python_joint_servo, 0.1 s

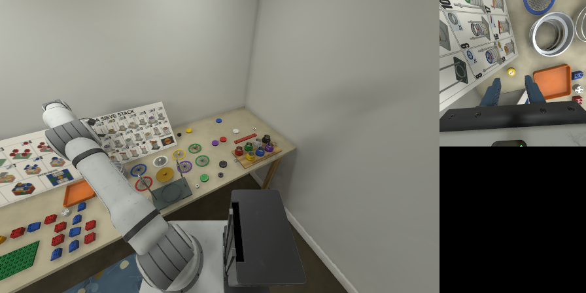R joints 41 59 45 0 77 -60, 606 -482 178, -1 0 -100, -32 95 1, 44. Torso joints 485. Base. Head -90 46. Camera -77 69 738, -1 -70 -72, -100 1 0
arm.servo_j([0.723, 1.024, 0.785, -0.002, 1.342, -1.046])
arm.gripper.move(0.044)
torso.move(0.485)
base.move(0.000, 0.000, 0.000)
head.move(-1.579, 0.799)

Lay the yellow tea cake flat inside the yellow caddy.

arm.servo_j([0.687, 1.173, 0.566, 0.001, 1.406, -1.096])
base.move(0.000, 0.000, 0.001)
head.move(-1.577, 0.799)
